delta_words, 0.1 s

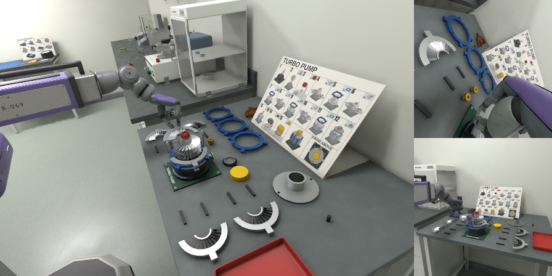R -162 402 729, 16 91 -38, 93 0 38, 0, tips 15 38 121, 16 62 122, 7 32 70, -8 29 65, -17 31 57. Base. Camera 516, -6 54 84, 99 11 0

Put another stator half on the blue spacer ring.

R right 3 down 13 near 8 cw 1 tipright 1 open 1t507538475i509457477m500500500r500500499l501500501 B500500500
